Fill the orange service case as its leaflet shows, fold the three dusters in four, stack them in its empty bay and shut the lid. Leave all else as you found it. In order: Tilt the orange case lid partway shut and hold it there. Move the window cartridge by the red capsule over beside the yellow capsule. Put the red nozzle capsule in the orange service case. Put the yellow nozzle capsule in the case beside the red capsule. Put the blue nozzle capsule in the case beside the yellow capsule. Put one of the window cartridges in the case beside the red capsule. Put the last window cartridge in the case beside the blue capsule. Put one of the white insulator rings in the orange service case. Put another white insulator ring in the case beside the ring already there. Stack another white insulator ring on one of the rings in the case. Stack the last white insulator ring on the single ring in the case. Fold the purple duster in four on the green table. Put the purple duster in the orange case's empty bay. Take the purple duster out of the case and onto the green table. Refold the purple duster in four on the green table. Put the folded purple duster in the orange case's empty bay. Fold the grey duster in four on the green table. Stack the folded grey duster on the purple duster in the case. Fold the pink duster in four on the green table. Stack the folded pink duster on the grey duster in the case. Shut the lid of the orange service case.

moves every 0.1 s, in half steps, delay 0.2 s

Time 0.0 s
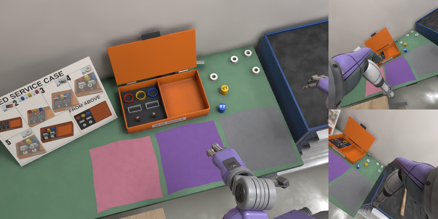C566 R614728355500600500464500593096t515488623i521606624m504606625r487607622e683721350 L544733307500600500536500407096t515512623i521394624m504394625r487393622e543731227

hold
B501501501
B505505505
B510511510
B516517514
B520522518
B524527522
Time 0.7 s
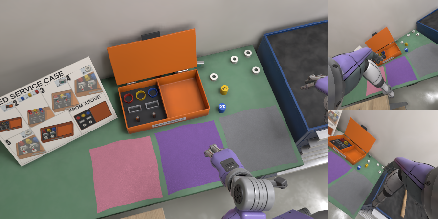C566 R609728356500600500462500592096t515488623i521606624m504606625r487607622e676721353 L540733307499600500538500408096t515512623i521394624m504394625r487393622e538731226

B527531526
B530534529
B533537531
B534538532
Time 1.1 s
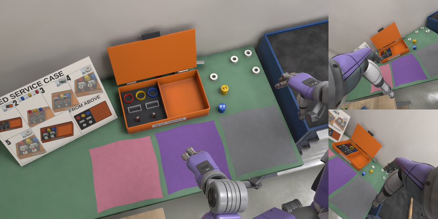C566 R583728358500600500455500589096t515488623i521606624m504606625r487607622e653721360 L519733304500600500545500411096t515512623i521394624m504394625r487393622e525731223

B534538532
B533538532
B533537532
B531535530
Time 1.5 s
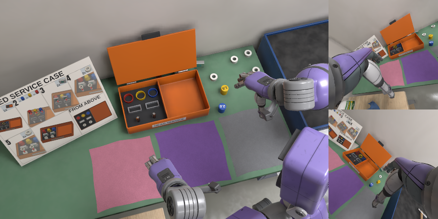C566 R557728359500600500447500585096t515488623i521606624m504606625r487607622e622721367 L497733299500600500552500415096t515512623i521394624m504394625r487393622e508731219

B529533528
B526529524
B522524521
B517519517
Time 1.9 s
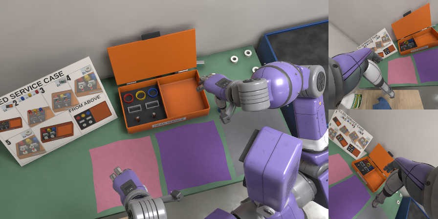C566 R530728357500600500440500580096t515488623i521606624m504606625r487607622e596721371 L475733292500600500560500420096t515512623i521394624m504394625r487393622e494731214

B513515513
B508509507
hold
hold
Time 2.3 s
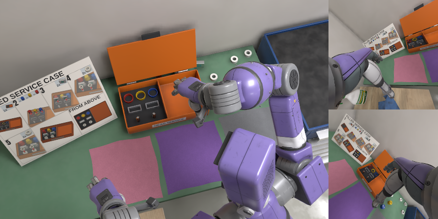C566 R515728354500600500437500577096t515488623i521606624m504606625r487607622e583721371 L463733287500600500563500423096t515512623i521394624m504394625r487393622e488731211

hold
hold
hold
hold
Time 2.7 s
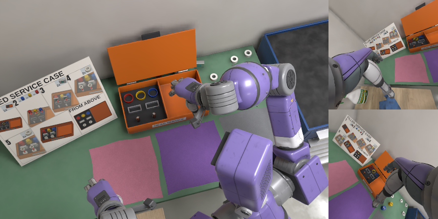C566 R516728355500600500437500577096t515488623i521606624m504606625r487607622e583721371 L464733287500600500563500423096t515512623i521394624m504394625r487393622e488731211

hold
hold
hold
R498504497497498500500
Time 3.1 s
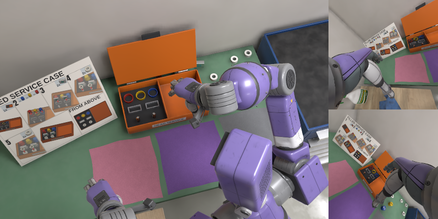C566 R516728355500600500437500577096t515488623i521606624m504606625r487607622e583721371 L464733287500600500563500423096t515512623i521394624m504394625r487393622e488731211

R496508491493496500500
R491512484487492502500e500506507
R489516478481488501500e501508509
R489518471477486502500e503510510
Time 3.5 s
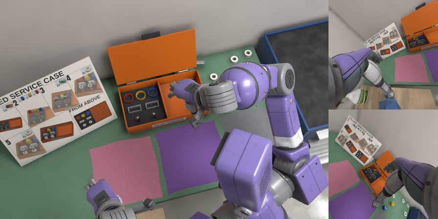C566 R515730352500600495434504575096t515488623i521606624m504606625r487607622e583722372 L464733287500600500563500423096t515512623i521394624m504394625r487393622e488731211

R488522462470486502500e500514514
R488522455462484502500e500518517
R489520446458482503500e501520519
R493514439451482503500e502524520
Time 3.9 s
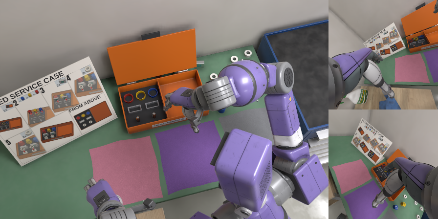C566 R512734344500597474426518565096t515488623i521606624m504606625r487607622e583725375 L464733287500600500563500423096t515512623i521394624m504394625r487393622e488731211

R496506432442482502500e502526523
R501496428437484501500e503530525
R506482425428486499500e504532527
R511468429422488497500e504536527
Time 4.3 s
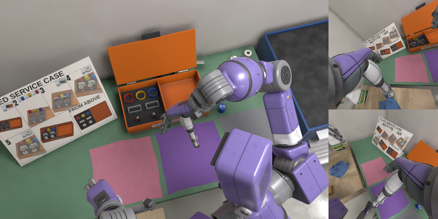C566 R511734326505575434418541541096t515488623i521606624m504606625r487607622e583730380 L464733288500600500563500423096t515512623i521394624m504394625r487393622e488731211

R513450435414490492500e505540528
R513434449410494487500e504540527
R513416466405498484500e507542527
R509404489402500479500e510546527
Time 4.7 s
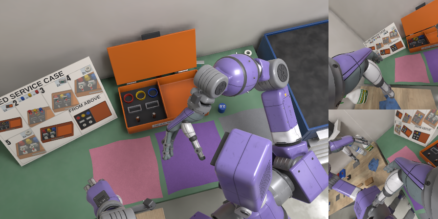C566 R514723313512530406419558508096t515488623i521606624m504606625r487607622e584738385 L464733287500600500563500423096t515512623i521394624m504394625r487393622e488731211

R502396516396504471500e511546526
R489396547394506465500e513548525
R477402578391508457500e513554525
R465416603390506448500e513552522
